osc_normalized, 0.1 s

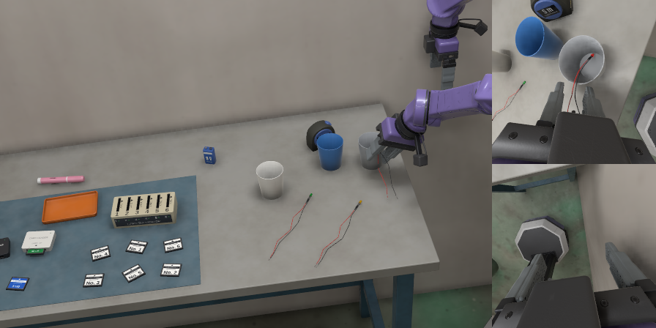R 317 -372 975, 0 0 -100, 0 -100 0, 94. L 524 -159 919, 46 -31 -83, -89 -9 -45, 32. Camera 817 1202 2127, 1 -76 -65, -99 8 -11

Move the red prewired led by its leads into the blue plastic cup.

[0.000, 0.000, 0.000, 0.000, 0.000, 0.000, -1.00, 0.000, 0.000, 0.000, 0.000, 0.000, 0.000, 0.32]
